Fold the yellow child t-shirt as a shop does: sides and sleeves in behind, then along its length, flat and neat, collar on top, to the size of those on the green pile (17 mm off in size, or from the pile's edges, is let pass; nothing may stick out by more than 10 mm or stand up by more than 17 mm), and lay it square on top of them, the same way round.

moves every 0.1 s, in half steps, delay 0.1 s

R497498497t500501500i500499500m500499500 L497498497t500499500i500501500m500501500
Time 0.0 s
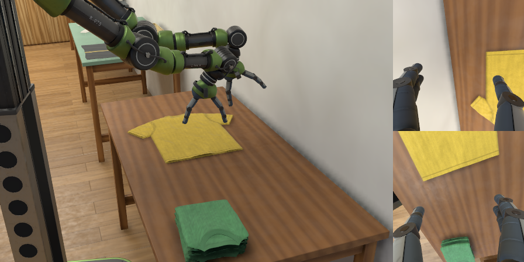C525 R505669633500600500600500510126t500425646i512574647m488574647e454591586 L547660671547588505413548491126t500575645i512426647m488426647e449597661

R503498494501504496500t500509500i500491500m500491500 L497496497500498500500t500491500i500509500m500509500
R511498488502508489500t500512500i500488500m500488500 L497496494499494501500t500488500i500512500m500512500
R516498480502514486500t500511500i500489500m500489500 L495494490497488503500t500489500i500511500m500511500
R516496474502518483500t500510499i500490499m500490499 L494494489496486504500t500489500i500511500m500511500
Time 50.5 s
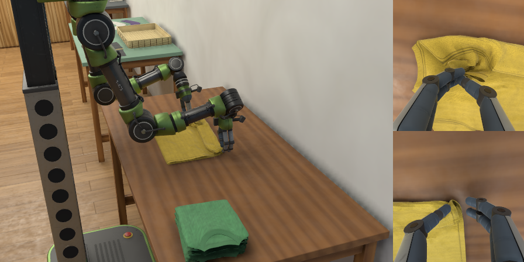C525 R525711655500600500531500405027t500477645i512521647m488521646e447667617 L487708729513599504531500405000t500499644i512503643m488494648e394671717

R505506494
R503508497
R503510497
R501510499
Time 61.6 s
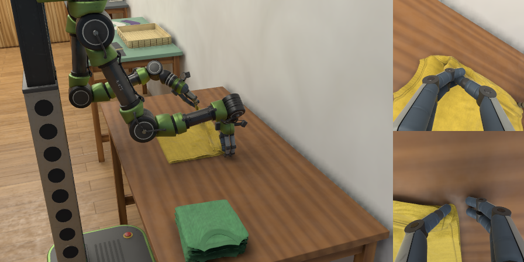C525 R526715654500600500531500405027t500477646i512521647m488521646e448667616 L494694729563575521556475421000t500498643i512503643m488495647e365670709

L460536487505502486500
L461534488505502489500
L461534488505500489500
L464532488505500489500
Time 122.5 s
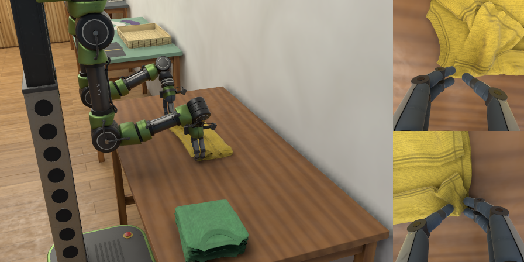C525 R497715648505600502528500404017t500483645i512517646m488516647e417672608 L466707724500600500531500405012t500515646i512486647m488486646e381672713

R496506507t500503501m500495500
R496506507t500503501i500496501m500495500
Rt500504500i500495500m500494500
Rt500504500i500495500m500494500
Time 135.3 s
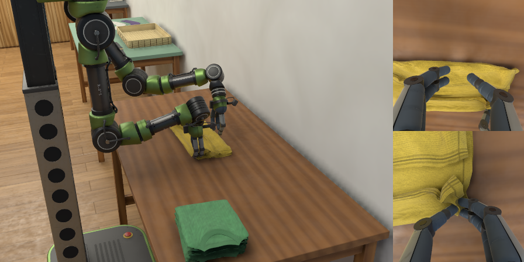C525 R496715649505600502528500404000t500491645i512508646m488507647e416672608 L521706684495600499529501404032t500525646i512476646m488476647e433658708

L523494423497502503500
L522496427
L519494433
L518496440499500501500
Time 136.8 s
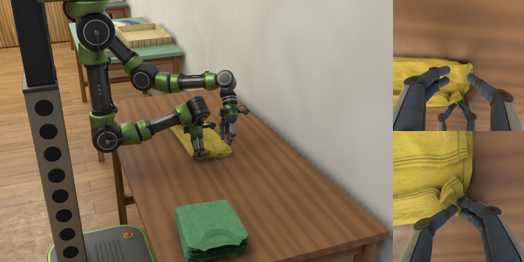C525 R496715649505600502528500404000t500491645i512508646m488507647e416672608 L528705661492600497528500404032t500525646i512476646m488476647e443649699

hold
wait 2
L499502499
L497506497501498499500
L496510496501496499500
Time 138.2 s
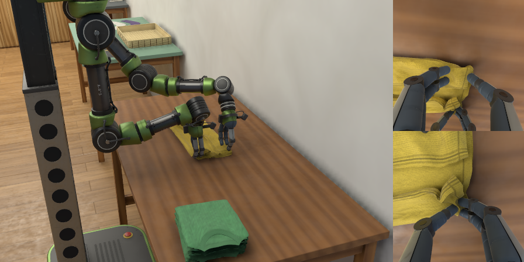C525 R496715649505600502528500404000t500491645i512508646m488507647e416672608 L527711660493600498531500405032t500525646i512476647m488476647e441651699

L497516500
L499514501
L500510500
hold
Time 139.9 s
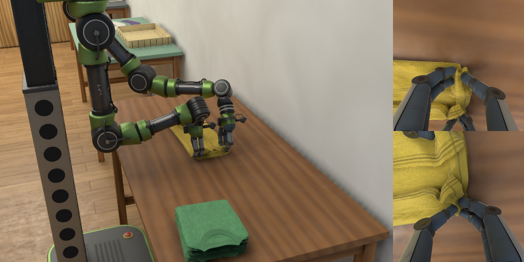C525 R496715649505600502528500404000t500491645i512508646m488507647e416672608 L526715662494600498531500405008t500512646i512487646m488487646e440652700

Lt500494499i500505500m500504500
Lt500493499i500505500m500504500
Lt500498499i500505500m500505500
Li500506500m500506500
Li500507499
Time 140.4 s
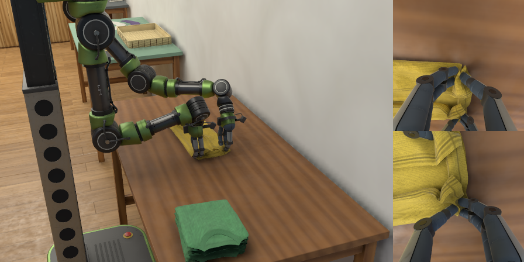C525 R496715649505600502528500404000t500491645i512508646m488507647e416672608 L526715663494600498531500405002t500510647i512492647m488490647e440652700

Li500507499m500502499
Lt500493497i500504498m500505498
Lt500487495i500508496m500509496
Lt500481491i500512493m500514494
Lt500481490i500513493m500515493
Lt500482491
Lm500514494
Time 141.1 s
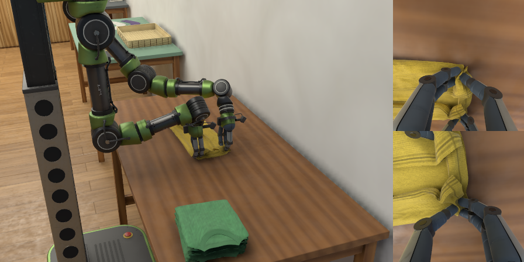C525 R496715649505600502528500404000t500491645i512508646m488507647e416672608 L526715663494600498531500405000t500509645i512495646m488491647e440652700

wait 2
R497498500 L496498502
R497494503 L497494503
R496490504 L496488504
R495484506 L495482506
R495480509 L495478509
R493476510501500499500 L493474510
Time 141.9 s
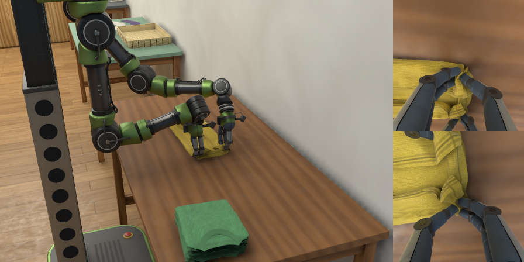C525 R496713650505600502528500404000t500491645i512508646m488507647e416672608 L525713663493600498531500405000t500509645i512496646m488491647e439653701

R493470513500500497500 L493466513
R492462517 L492460517501500499500
R488456524500500497500 L491454524
R487448532 L487448529
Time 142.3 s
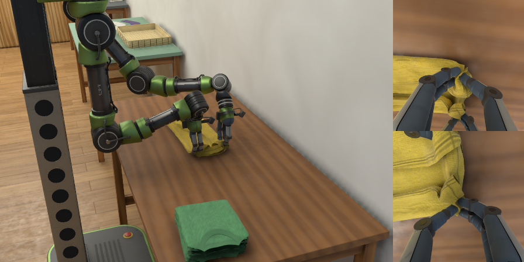C525 R495709652506600502528500404000t500491645i512508646m488507647e417672608 L525709665494600498531500405000t500509645i512496646m488491647e438654702

R483444539501500496500 L486444536501500499500
R483438544 L483440542
R479440549503500494500 L480440547500500497500
R479440552503500494500 L477442550
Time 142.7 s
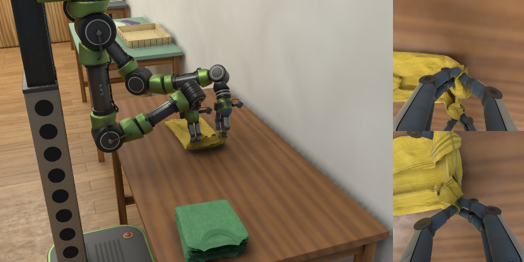C525 R493701657508600502528500404000t500491645i512508646m488507647e418672609 L523700670495600499531500405000t500509645i512496646m488491647e436655704

R476446554503500494500 L477446550500500497500
R476450554503500494500 L479450552501500499500
R478456553 L479456552501500499500
R480462550501500496500 L480460547501500499500
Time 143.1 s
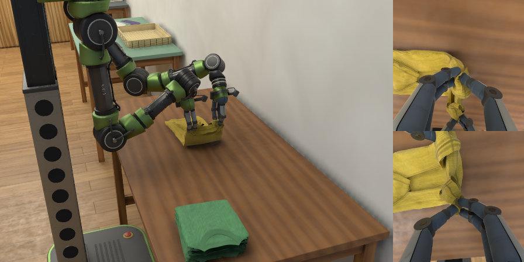C525 R490692666511599503528500404000t500491645i512507646m488507647e420672610 L520691679496600498531500405000t500509645i512496646m488491647e433658707

R482466546503500497500 L481464543501500499500
R481470540503500497500 L484470537501500499500
R487478529503500497500 L488480527
L492488514
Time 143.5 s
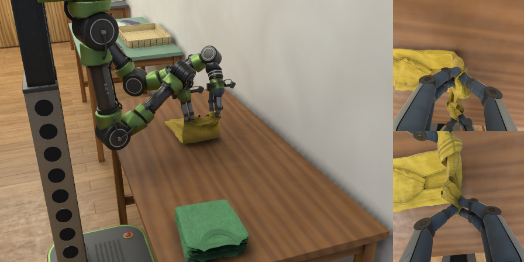C525 R487686673513599504528500404000t500491645i512507646m488507647e422672612 L517685686497600499531500405000t500509645i512496646m488491647e432659710

hold
hold
hold
hold
hold
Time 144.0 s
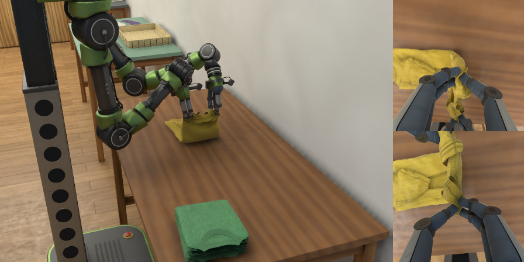C525 R487684675514599505528501404000t500491645i512507646m488507647e423672612 L516684688498600499531500405000t500509645i512496646m488491647e431659710

R495494509 L496494507
R491490516499500499500 L493490516500500497500
R488486524 L489486523
R487484529 L487484529
R487482532499500499500 L485482530497500497500
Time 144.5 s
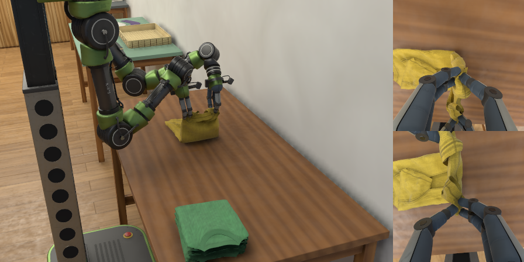C525 R485683678514599504528500404000t500491645i512507646m488507647e424672614 L515683690499600499531500405000t500509645i512496646m488491647e430659712

R486482536 L485480533
R484482537497500500500 L484482537497500497500
R483484542496500499500 L484484540497500497500
R482488546496500499500 L481490543494500497500
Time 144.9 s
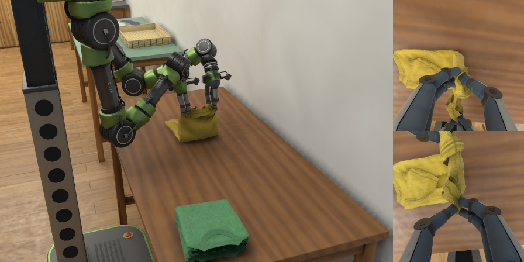C525 R483680684514599503528499404000t500491645i512507646m488507647e427671617 L513680696500600498531498405000t500509645i512496646m488491647e429660714

R480494547494500497500 L482494546493500496500
R477500550494500497500 L479500549490500496500
R478506553491500497500 L477506550489500495500
R476512554490500496500 L476514552487500496500
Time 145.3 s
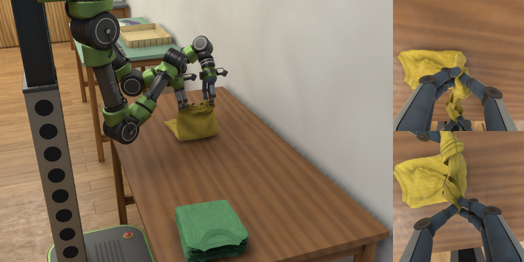C525 R481679690515599500528496404000t500492645i512507646m488507647e428671620 L511679702502600494531494405000t500509645i512496646m488491647e427662717

R478518556490500496500 L478518553486500495500
R476524554489500495500 L480524553484500496500
R478528553487500496500 L479528552483500495500
R478532553487500496500 L480532550483500495500
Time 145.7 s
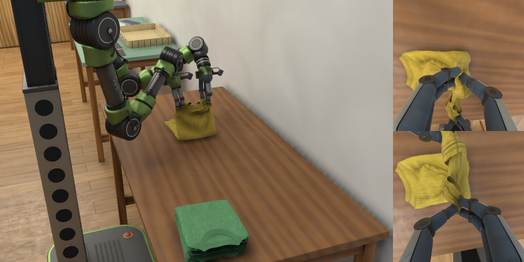C525 R477683700518598493528488405000t500492645i512507646m488507647e430670627 L507683712505599485531484406000t500509645i512496646m488492647e421664722

R479534552487500496500 L479534549481500493500
R479534549489500495500 L480534547481500493500
R482534546489500495500 L482536546481500493500
R481536543487500496500 L483536542483500495500
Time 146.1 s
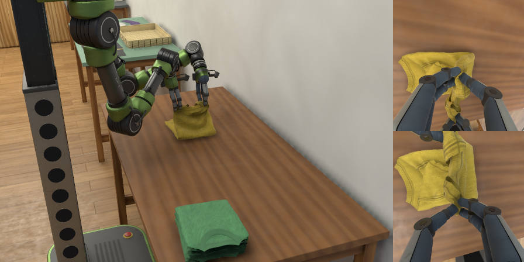C525 R474688709520597485527480406000t500492645i512507646m488507647e430668632 L504688720508596475530473408000t500509645i512496646m488492647e416666725

R483536542487500496500 L483538539484500493500
R483538539487498496500 L486536536484500493500
R484536534490500496500 L484538534486500495500
R484536532490500496500 L487536532486500495500
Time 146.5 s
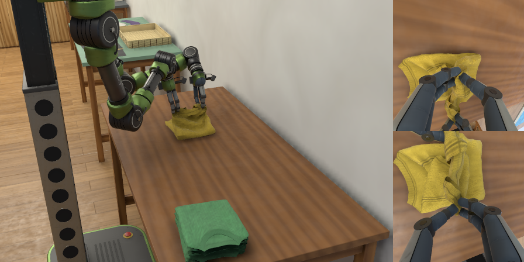C525 R471695715522595478527472408000t500492645i512507646m488507647e431667638 L502694726511593465529464411000t500509645i512496646m488492647e413666727

R487534529490500496500 L487536529486500495500
R488534524490500496500 L488534524486500495500
R489532523491500497500 L489532520487500496500
R491530519491500497500 L492530517487500496500
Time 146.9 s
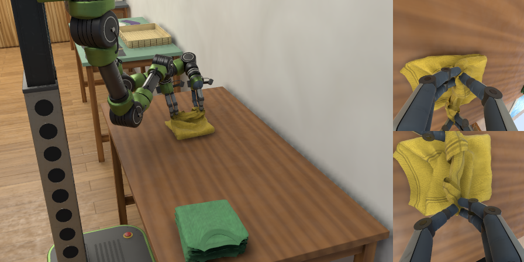C525 R470700720524593473526467409000t500492645i512507646m488507647e431665641 L500700730514590459528456414000t500509645i512496646m488492647e412667729

R493528516493500496500 L493528513487500496500
R495524511493498496500 L495526511490500496500
R495522509493498496500 L495522509490500496500
R496514504
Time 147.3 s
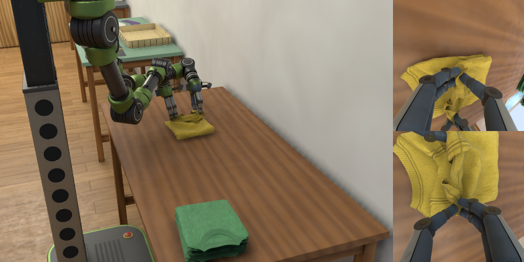C525 R469705723526591468525462411000t500492645i512507646m488507647e431664645 L499704733515586452527450418000t500509645i512496646m488492646e411666730

hold
L499502499
hold
hold
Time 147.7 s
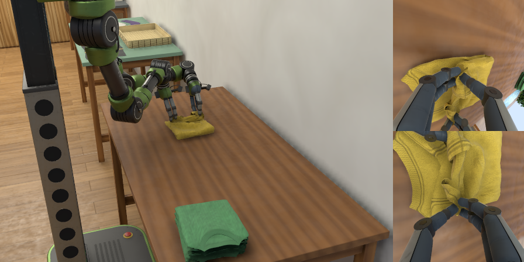C525 R468707724527590466525460412000t500492645i512507646m488507647e430664646 L499706734516585450526447419000t500509645i512496646m488492646e411666731

hold
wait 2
L500498494
hold
hold
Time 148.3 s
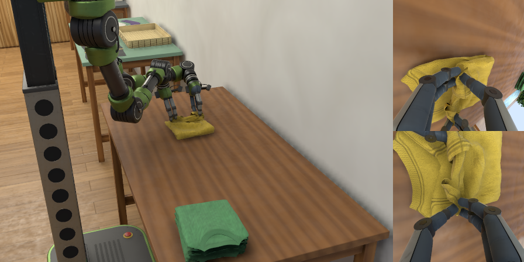C525 R468707724527590467525460412000t500492645i512507646m488507647e430664646 L499707734516585450526447419000t500509645i512496646m488492646e411666731

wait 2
R497500500 L497498500
L497500503
R497500503 L497500506
R497500503 L496500507500498500500
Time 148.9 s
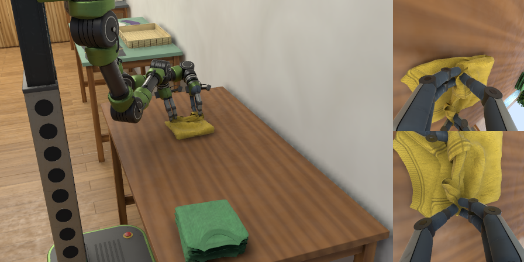C525 R468707724527590467525460412000t500492645i512507646m488507647e430664646 L499707734516585450526447419000t500509645i512496646m488492646e411666731

R496500504 L496500510
R496502504 L496502510
R495502506 L495502511
R495502506 L495502511
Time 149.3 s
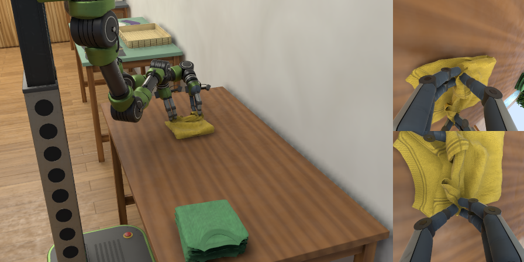C525 R468707725527590467525460412000t500492645i512507646m488507647e430663647 L498707736517585450527447420000t500509645i512496646m488492646e411666732

R496500504 L495500511501498501500
R496500504 L495500509
R497500503 L496500507
R497500503 L496500504
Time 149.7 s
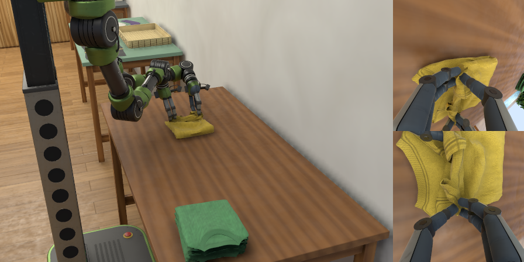C525 R467708726527590466525460412000t500492645i512507646m488507647e430663648 L498708738517585450528448420000t500509645i512496646m488492646e411666732

L497500503
hold
hold
hold
hold
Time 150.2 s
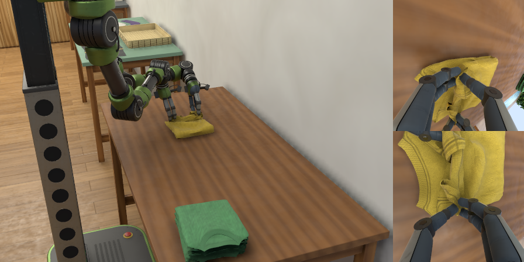C525 R467708727527590467525460412000t500492645i512507646m488507647e430663648 L498708738517585450528448420000t500509645i512496646m488492646e411666732

hold
hold
hold
R500498497
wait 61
Rt500509495i500495497m500491495 Lt500489494i500506496m500508496
Rt500496499i500505500m500504498 Lt500502498i500493499m500496499
Rt500487501i500513501m500513499 Lt500513500i500484501m500487500
Rt500485502i500514501m500515500 Lt500515500i500482501m500486500
Rt500487502i500512501m500514501 L500496497t500514501m500488501
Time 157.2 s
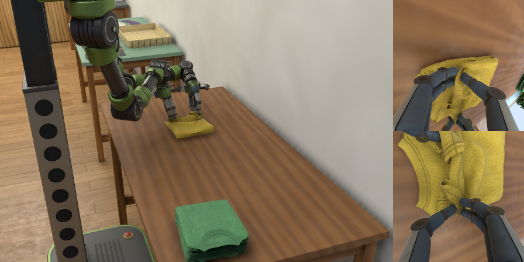C525 R467708727527590467525460412017t500482645i512517646m488516646e430663648 L498708738517585450528448420017t500518645i512484646m488483646e411666732

Rt500494500i500506500m500507500 Lt500506500i500493500m500494500
Rt500498500i500502500m500502500 Li500498500m500498500
L499498499t500499500
Lm500501500
R497496497 L499498499
L499496499
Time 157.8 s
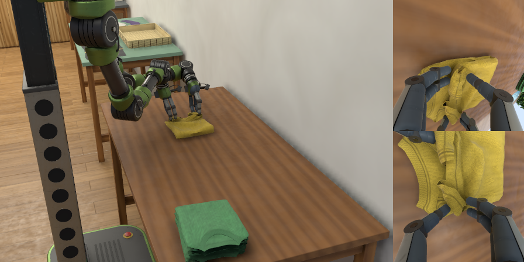C525 R467708727527590467525460412029t500476646i512522646m488522646e430663648 L498708738517585450528448420028t500523645i512478646m488478646e411666732

R499496499
L499494499
R499496499
hold
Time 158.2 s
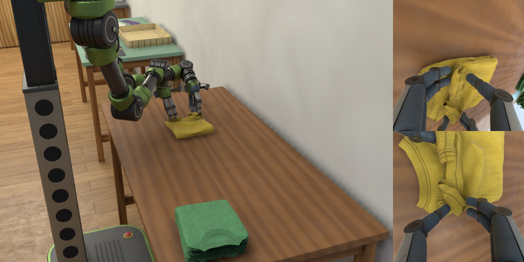C525 R467707727527590467525460412029t500476646i512522646m488522646e430663648 L498707739517585450528448420028t500523645i512478646m488478646e411666732

L499496499
hold
hold
R500498497
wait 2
R500492497501500501500t500502500i500499500m500499500 L499494499501500501500t500502500i500498500m500497500
R500486497506500503500t500510500i500490500m500490500 L499490499506500503500t500511500i500489500m500489500
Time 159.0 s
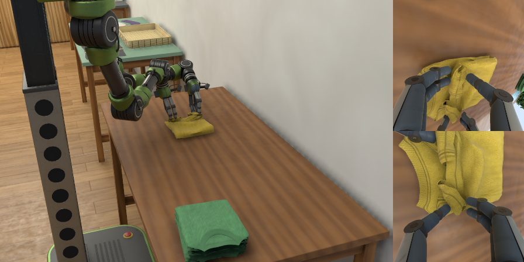C525 R467707727527590467525460412029t500476646i512522646m488522646e430663648 L498707739517585450528448420028t500523645i512478646m488478646e411666733

R498480496509502503500t500504499i500497500m500497500 L499486499509500503500t500519500i500481500m500481500
R500478494510502504500t500515494i500489496m500489496 L499486499511500502500t500519500i500481500m500482500
R500476492511500505500t500505500i500495500m500495500 L496486499513500504500m500487500
R501476490514500505500t500502501i500497501m500497501 L497486500514500505500i500494500
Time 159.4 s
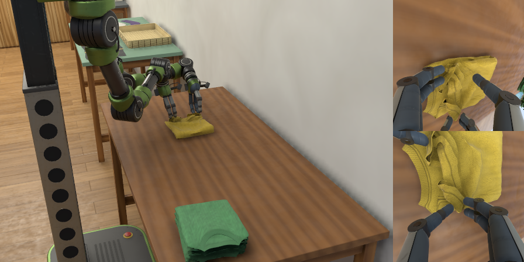C525 R467704727525592470526463410016t500484644i512516646m488516646e431663647 L497705739515587453529451418058t500538645i512463647m488463647e411666732

R502480489516500507500t500499503i500499502m500499502 L497486500517500505500t500502500
R507482487520500508500t500502499i500498499m500498499 L497486497519500507500
R512486478523500511500t500516493i500487495m500487495 L497488494521500506500
R523488470526500513500t500505499i500496499m500496499 L497488494524500509500
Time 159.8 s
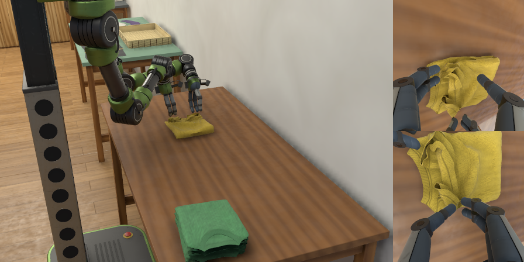C525 R468701725522595478527472408008t500487645i512513646m488512646e431665643 L497703740513591461530459414070t500544645i512457647m488457646e411666731

R533490459527500515500t500511495i500491497m500491497 L497490492527500509500
R541490451530500517500t500492504i500505503m500505503 L497490492530500509500
R548492446533500517500 L494492489530500509500
R551494443533498517500 L494492489531500510500
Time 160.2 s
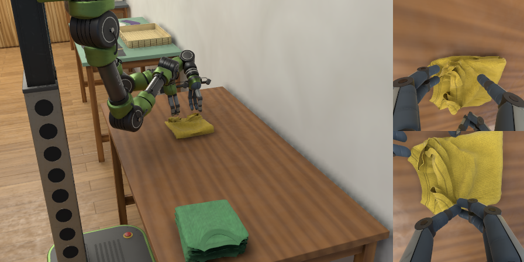C525 R472700720514599492529489405000t500496642i512506644m488506644e431668634 L497702739508596475532474409070t500544645i512457647m488457646e411667729

R551496446532498519500 L493494487531500510500
R549500450530498517500i500501500 L493496487531500510500
R551506455527498518500 L493498487530500509500
R552514456527496518500 L491500486530500509500
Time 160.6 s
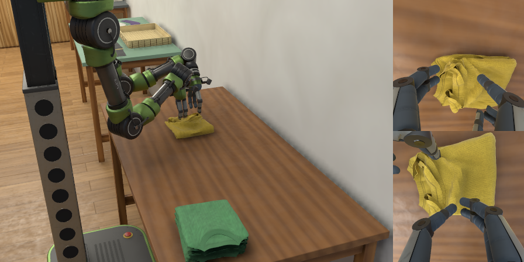C525 R480699712503599511530509405005t500488645i512511647m488511647e431670625 L496701738502600492533492406070t500544645i512457647m488457646e411667726

R551522460526496516500 L492502485530500509500
R547526465525496515500 L492504485527500509500
R537528472519498512500 L493504487521500506500
R528526479514498508500 L493506490517500505500
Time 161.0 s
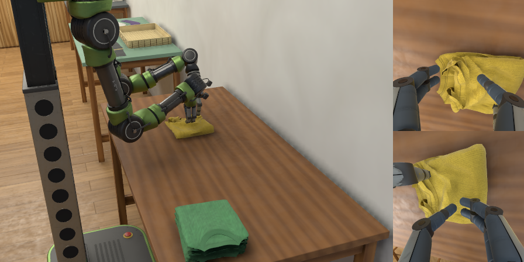C525 R488702706493597525530526408006t500488645i512511647m488511647e433670621 L495702736497600509533509406070t500544645i512457647m488457646e411668722

R518528487 L493512493513500504500
R510528493506500503500 L494516495511500502500
R504528496 L496520496509500503500
R500526497 L496520496
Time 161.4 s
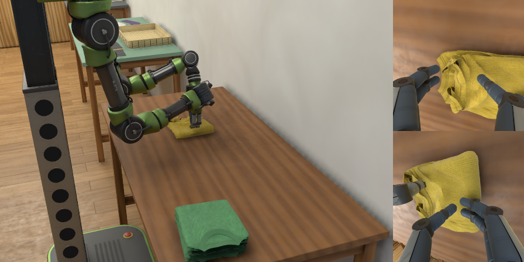C525 R492707704490594531529533410006t500488645i512511647m488511647e434670620 L494704735494598517532518407070t500544645i512457647m488457646e410668721

R500524497 L497520497
R499522499 L497518497
R499518499 L499518499
R499516499 L499516499
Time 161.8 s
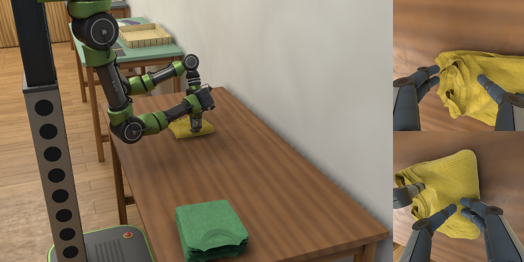C525 R493711704489594532529534411006t500488645i512511647m488511647e434670620 L493707735494598520532521408070t500544645i512457647m488457646e409668720

R499512499 L499514499
R499510499 L499512499
hold
hold
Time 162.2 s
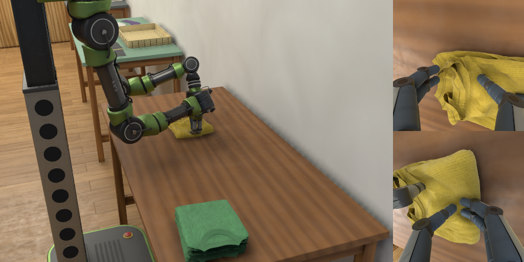C525 R493713704489594532529534410005t500488645i512511646m488511647e433670620 L493710735494598519532521408070t500544645i512457647m488457646e409668720

hold
hold
Rm500501500
hold
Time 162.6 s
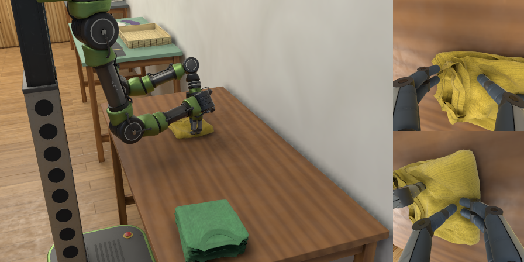C525 R493714704489594532529534410005t500488645i512510646m488510647e433670620 L493710735494598519532520408070t500544645i512457647m488457646e409668720

Ri500501501
hold
Ri500502501
hold
